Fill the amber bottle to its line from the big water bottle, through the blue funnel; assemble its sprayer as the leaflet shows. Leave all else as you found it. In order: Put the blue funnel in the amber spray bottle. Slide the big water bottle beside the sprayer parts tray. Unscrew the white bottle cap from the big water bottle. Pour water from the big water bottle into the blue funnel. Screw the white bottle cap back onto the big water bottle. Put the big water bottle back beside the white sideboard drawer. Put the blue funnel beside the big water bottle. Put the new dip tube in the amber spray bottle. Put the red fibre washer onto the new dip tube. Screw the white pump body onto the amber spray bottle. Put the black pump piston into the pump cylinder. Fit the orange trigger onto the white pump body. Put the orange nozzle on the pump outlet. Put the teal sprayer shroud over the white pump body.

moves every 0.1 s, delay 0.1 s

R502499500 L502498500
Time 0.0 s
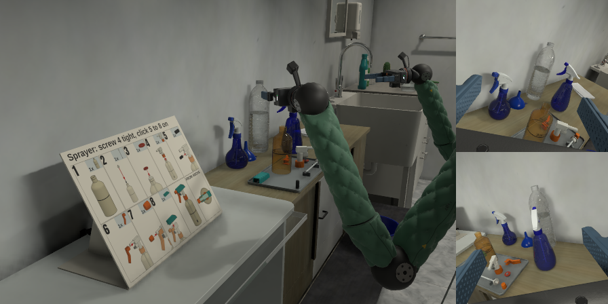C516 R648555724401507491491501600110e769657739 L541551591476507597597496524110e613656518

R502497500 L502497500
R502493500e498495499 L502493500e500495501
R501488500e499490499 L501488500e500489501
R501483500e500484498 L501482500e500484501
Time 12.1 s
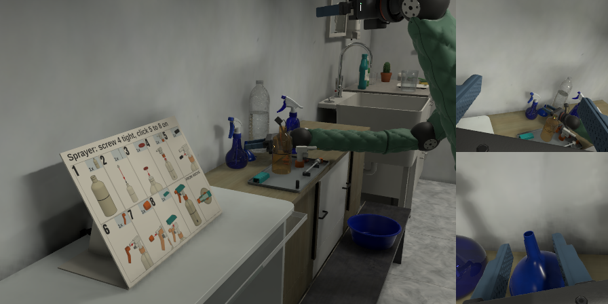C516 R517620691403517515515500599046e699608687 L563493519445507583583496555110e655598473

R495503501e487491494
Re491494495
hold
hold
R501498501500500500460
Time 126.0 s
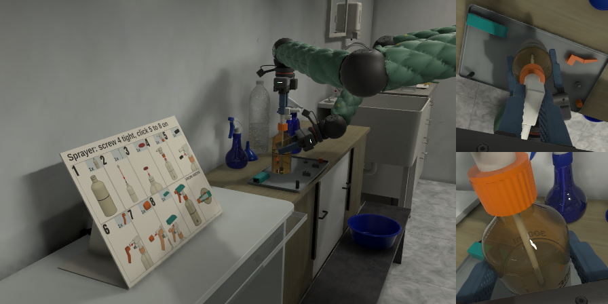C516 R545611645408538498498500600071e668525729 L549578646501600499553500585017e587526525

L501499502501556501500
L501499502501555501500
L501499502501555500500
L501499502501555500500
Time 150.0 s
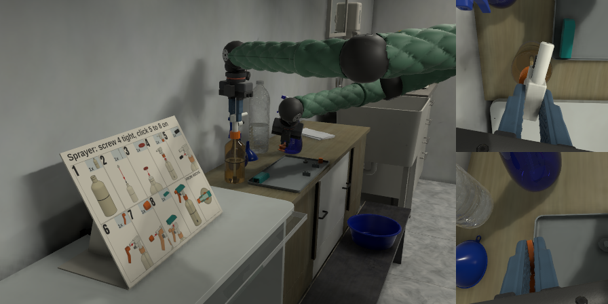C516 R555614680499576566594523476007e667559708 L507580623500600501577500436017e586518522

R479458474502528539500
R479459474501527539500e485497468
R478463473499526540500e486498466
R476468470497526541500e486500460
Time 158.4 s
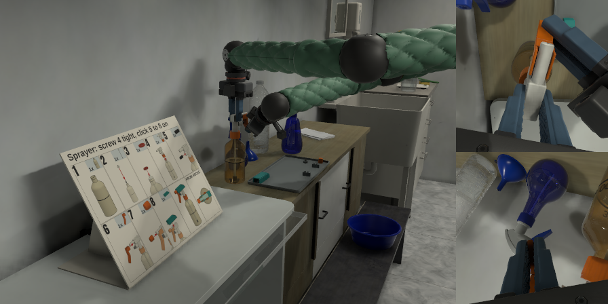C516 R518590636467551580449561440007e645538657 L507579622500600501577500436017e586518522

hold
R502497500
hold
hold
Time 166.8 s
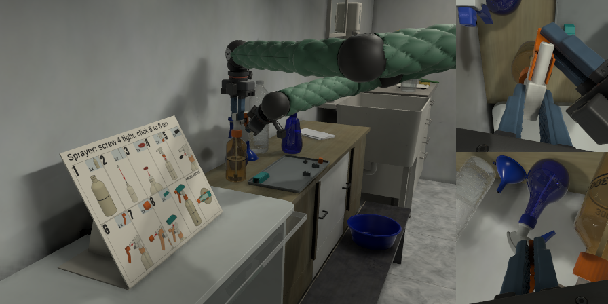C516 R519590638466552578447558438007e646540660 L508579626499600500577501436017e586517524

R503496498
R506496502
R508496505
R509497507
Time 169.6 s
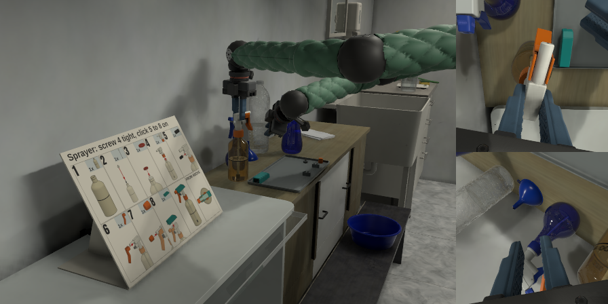C516 R541595643472559576500579439024e651541685 L510579628500600501577500436017e586518525

R554527533508477458500
R555528533507475458500
R554528532505475459500
R555528534504474458500
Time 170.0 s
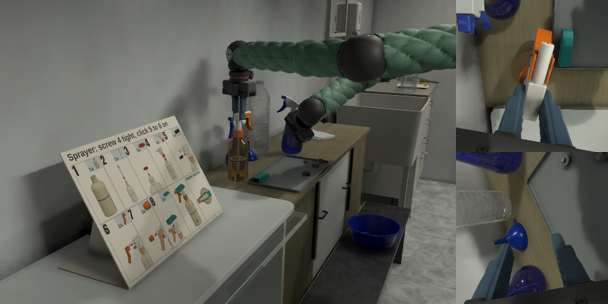C516 R562607656482565573563565458044e658540706 L509579627500600501577500436017e586518524

R554527533503474459500e515494534
R555527534502474459500
R552526532501475461500
R542521526501480469500
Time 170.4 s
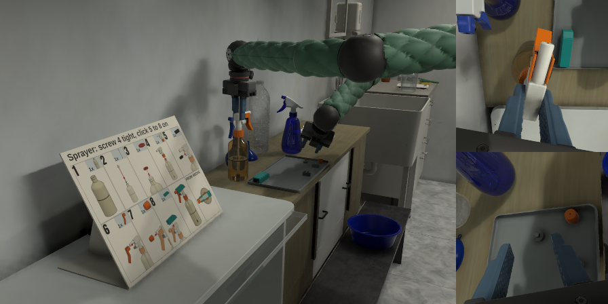C516 R584619669493570571598520490044e665537721 L510579628500600501577500436017e586518524

R529513518501486479500
R515505509500493489500
R507501503500498495500
hold
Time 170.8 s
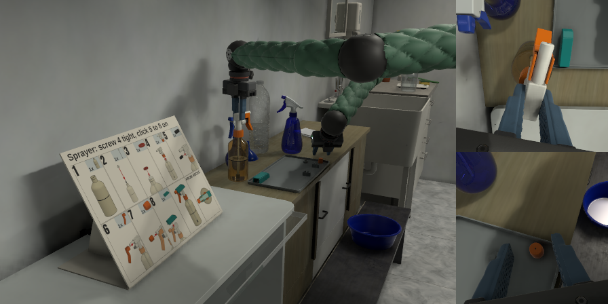C516 R591622674498571571600500503044e668536726 L509579627500600501577500436017e586518524

hold
hold
hold
R501506504500500500485
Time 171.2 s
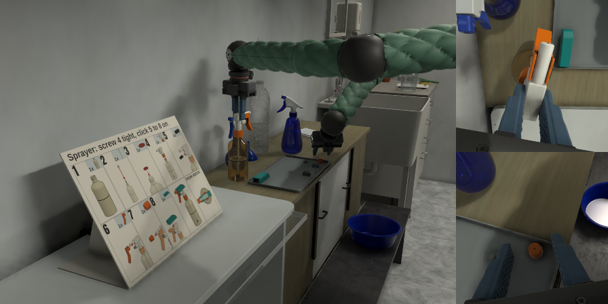C516 R591623674498571571600500503044e668536725 L510579628500600501577500436017e586518524

R501514507
R501518508
R501514506500500501500e499509494
R501508503e498505494
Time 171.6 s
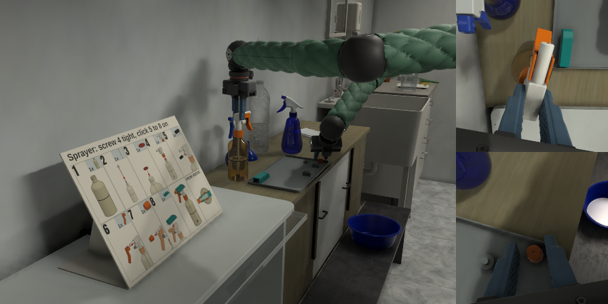C516 R591629676498571571600500503029e668539725 L509579628500600501577500436017e586518524

hold
hold
hold
R502500501499500500471
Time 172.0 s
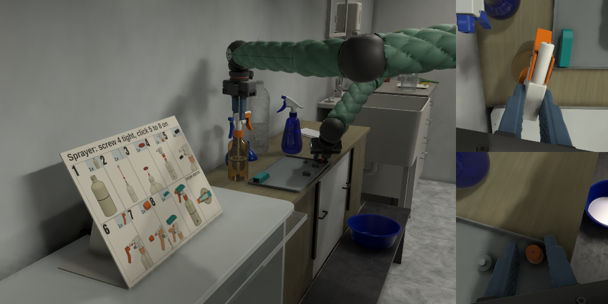C516 R591629676498570571600500503029e668538725 L510579627500600501577500436017e586518524

hold
hold
hold
hold
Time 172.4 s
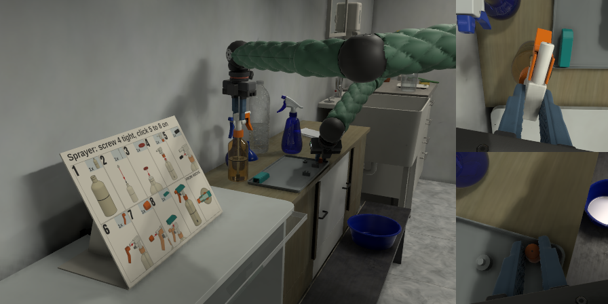C516 R591630677498571570600500503017e668538725 L510579628500600501577500436017e586518524

hold
hold
hold
R501495500
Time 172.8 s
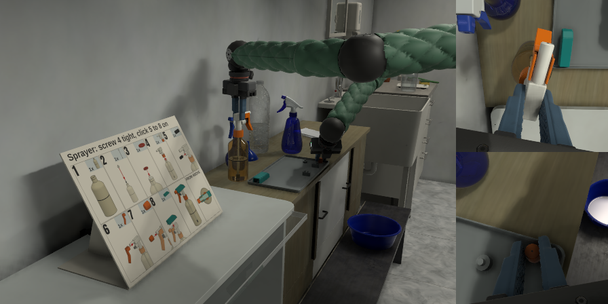C516 R591630677498571570600500503017e668538725 L510579628500600501577500436017e586518524

R501490500
R501481500
R499475499499500502500
R485469493494499509500
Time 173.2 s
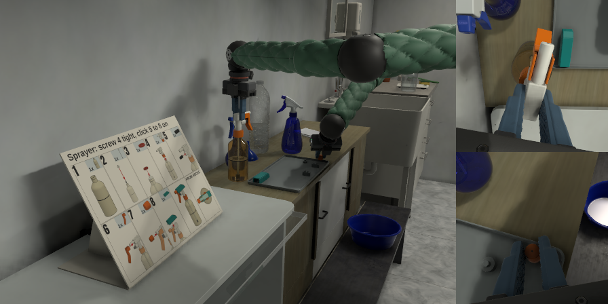C516 R591624676497571570600501503017e669535727 L509579628500600501577500436017e586518524

R470466486488499516500
R457467481482498523500
R449467478479497527500e505499507
R446467477477497528500e505502506
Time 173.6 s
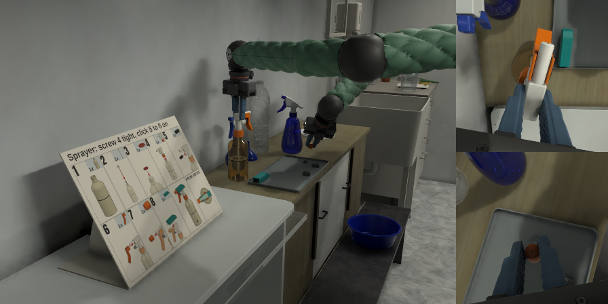C516 R574611670474581553595530502017e671532731 L510579627500600501577500436017e586518524

R445465474475497528500
R445465474473497527500
R447465474473496525500
R447464474472496524500
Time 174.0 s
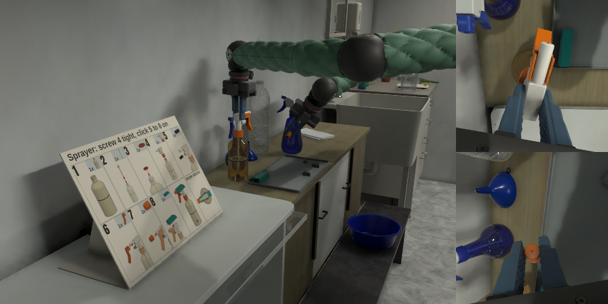C516 R552597659443579523579560488017e674536734 L510579628500600501577500436017e586518524

R447463474470495523500e503524493
R448462474469495522500e500525488
R451462475469495520500
R462469480475496516500
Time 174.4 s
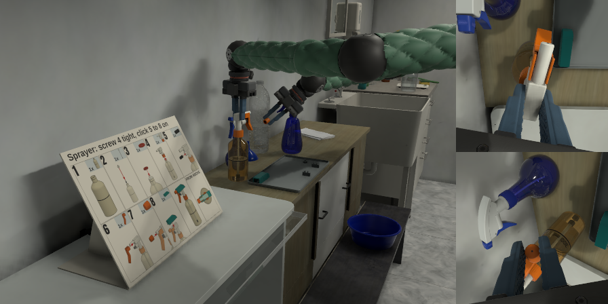C516 R530583649422561489561571464017e675544731 L509579628500600501577500436017e586518524

R475478488483497511500
R489489494492498506500
R497494498497499503500
hold
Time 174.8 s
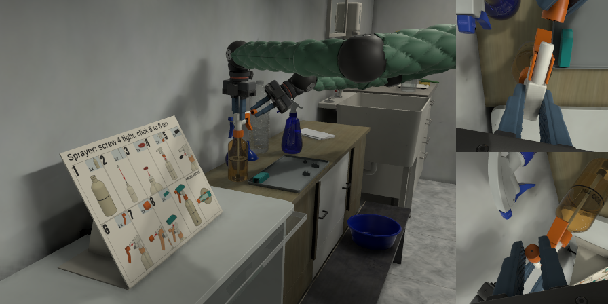C516 R522577646416550478554571455017e675549728 L510579628500600501577500436017e586518524

R502499500
hold
hold
R501499499
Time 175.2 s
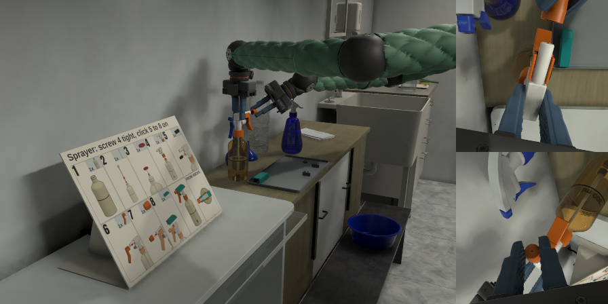C516 R522577646416550478554571455017e675549728 L510579628500600501577500436017e586518524

R501500499
R502499499
hold
hold
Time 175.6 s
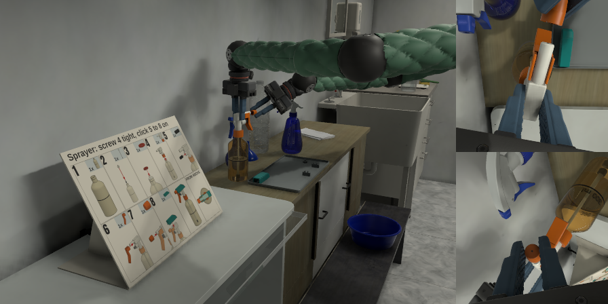C516 R522578645416550478554571455017e675549728 L509579628500600501577500436017e586518524

hold
R498497495
R494496490
R493496488
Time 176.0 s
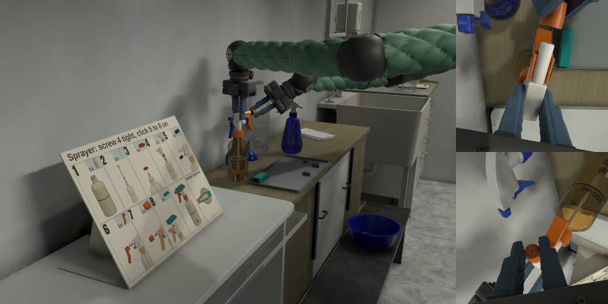C516 R521577643416550478555571455017e673549726 L510579628500600501577500436017e586518524

R494498491
R495498492
R495497492
R494497490
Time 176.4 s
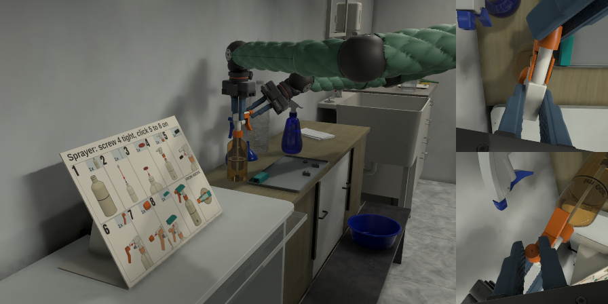C516 R518577640417551478555571455017e671549723 L509579627500600500577500436017e586518524

R493498489499500501500
R494498491
R496498493
hold
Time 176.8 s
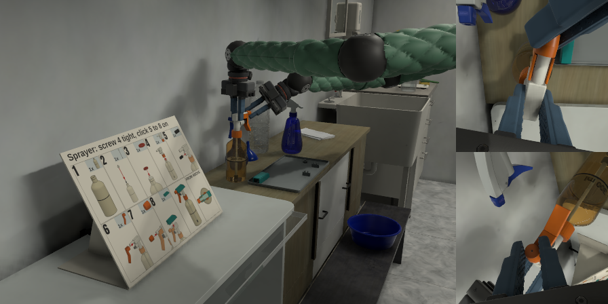C516 R517577639416550479554571455017e669549721 L508579626499600500578500437017e586518524

hold
R501497498
R503498501
R505498504
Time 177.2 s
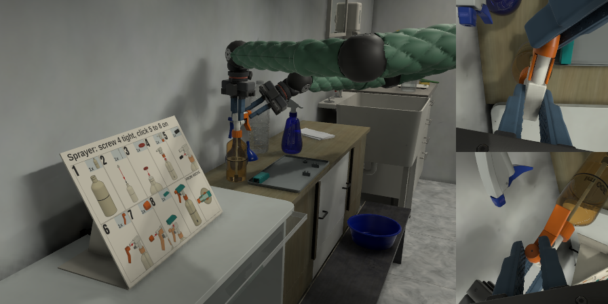C516 R518577639416550478554571455017e670549722 L509579627500600500577500436017e586518524

R506498505
R505498504
hold
hold
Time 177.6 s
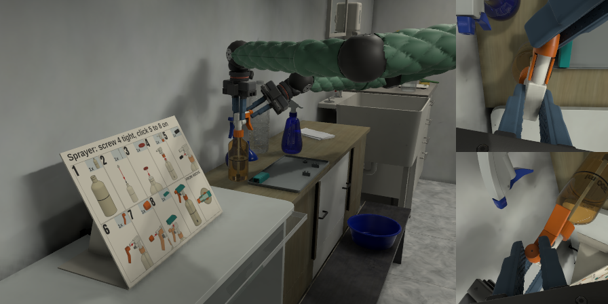C516 R519577640416550478554571454017e671549723 L510579628500600501577500436017e586518524

R501499500500500500513
R500498500
R501498500
hold
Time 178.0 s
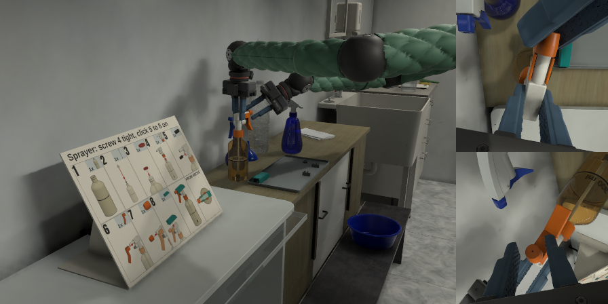C516 R518577640416550478554571454030e671549723 L509579628500600501577500436017e586518524

hold
hold
hold
hold
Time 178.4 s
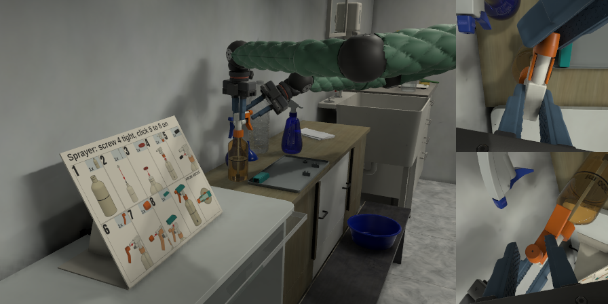C516 R518577640416550478554571454030e671549723 L510579628500600501577500436017e586518524

hold
hold
R502497501
hold
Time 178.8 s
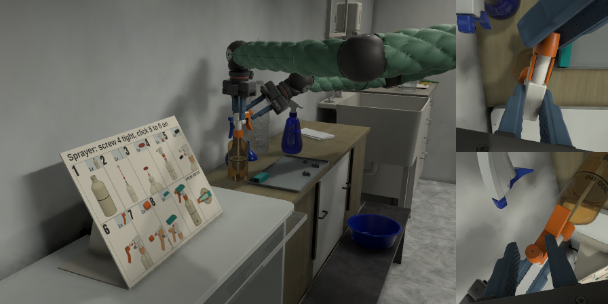C516 R518577640416550478554571454030e671549723 L509579628500600501577500436017e586518524

hold
hold
L502498500500500500523
hold
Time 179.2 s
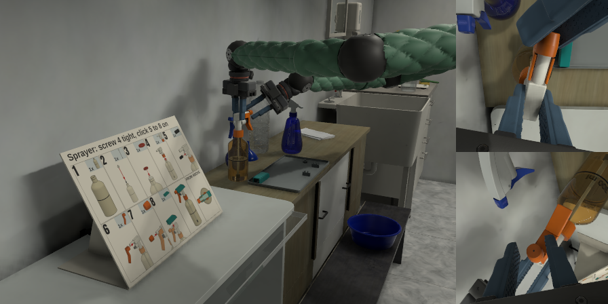C516 R518577640416550478554571454030e671549723 L510579628500600501577500436017e586518524

hold
hold
hold
hold
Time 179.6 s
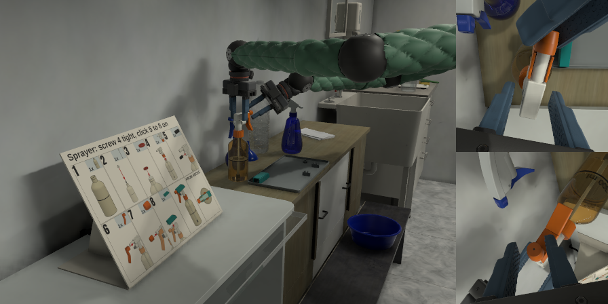C516 R518576640416550478554571454030e671549723 L510579627500600501577500436040e586518524

R506498505 L501491501
R514498514501499500500 L502478501500499500500
R521494522508495502500e510487522 L506464500498491502504
R525488524518487506500e510470530 L512458499496478504500
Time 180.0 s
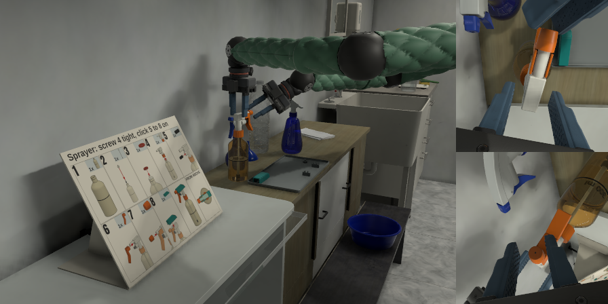C516 R522576645416550478555573459030e675548729 L510573627500600500580500440040e585515524

R526483523527480510500e509455533 L519458497495467506500
R526481523532476511500 L524463494494459508500
R524481520534475512500 L524475492493455509500
R523480521536475512500 L522489492494454511500
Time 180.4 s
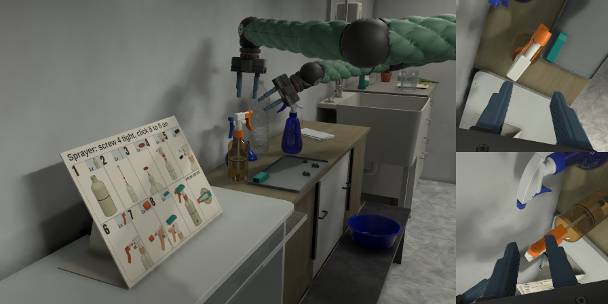C516 R532569654416548473547588509030e680528744 L518558625492599489599507488044e586508520

R524482521535475512500 L519506493495454512500e499503507
R524481521534476512500 L516521494496455513500
R525481521535475513500 L515532495497455515500
R525480521535475514500 L514538495498455517500
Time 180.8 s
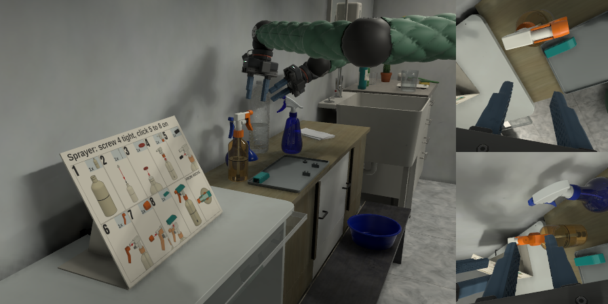C516 R541562663418548468519575563030e686502752 L524566622485596476584526548044e586511519

R525480521534475515500 L513540494498456518500
R525481521534475515500 L513542493499457519500
R525481520534475515500 L512542495500457521500
R524481520534476515500 L509541496501458523500
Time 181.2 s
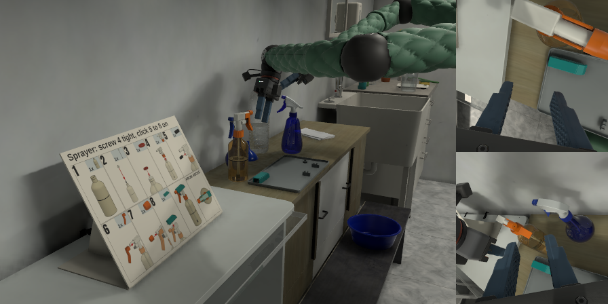C516 R551555671420547463479536591030e693478756 L529583620478590464532542585044e587520521

R522483518529479513500 L507541498501459525500
R516488513521484509500 L507540498502461525500
R510493508513490505500 L506540498503461526500
R505496503 L504542499504462528500e504532526
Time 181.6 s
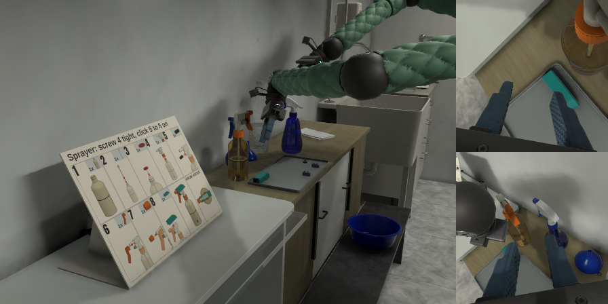C516 R558550677422548460455501589030e699465756 L531601619472583452466538586044e588533527

R502498500501499501500 L500540501504463529500e501520532
L497539504504464530500e500513539
R502499501 L495534504503469528500e500510540
L496525504502477521500e502513535
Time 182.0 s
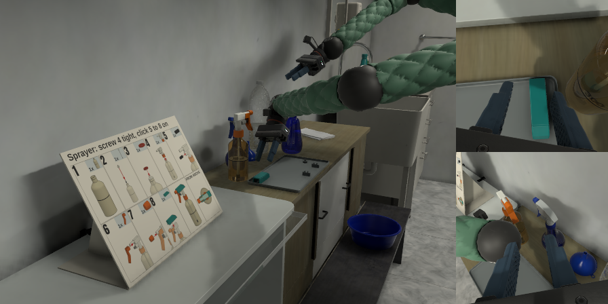C516 R558550677422548459454500589030e699465756 L530617620467573440419510558044e588538538

L497513503502486512500e503512525
L499504501502494505500
hold
hold
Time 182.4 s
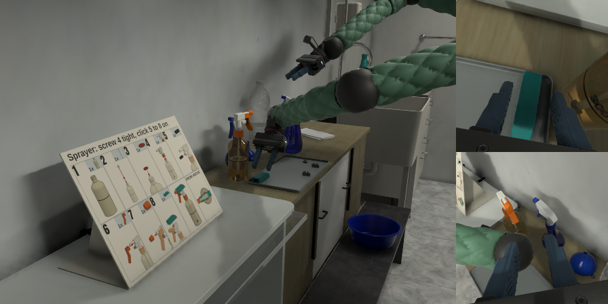C516 R558550677422548459454500589030e699465756 L529621620467571438412500547044e589541541

hold
hold
hold
R501499501 L500498501
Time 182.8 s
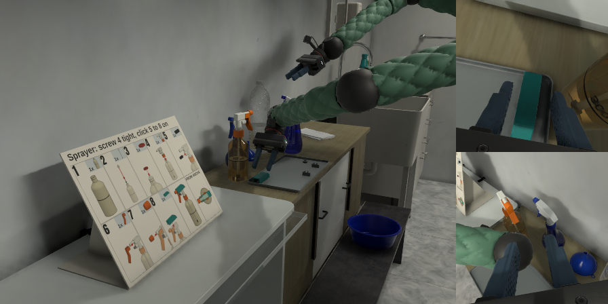C516 R558550677422548459454500589030e699465756 L529621620467571438412500547044e589541541

hold
L501498501
hold
hold
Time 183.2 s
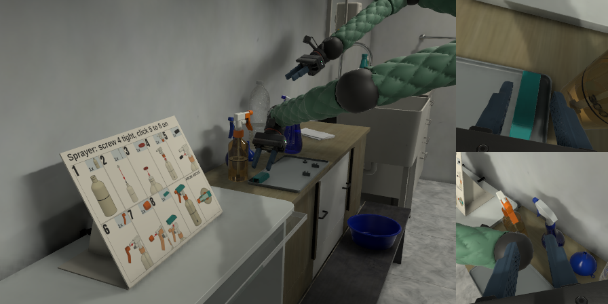C516 R558550677422548459454500589030e699465756 L528621621467571438412500547044e589541542

L502508500499500501494
L503517499
L503521500
L501517500
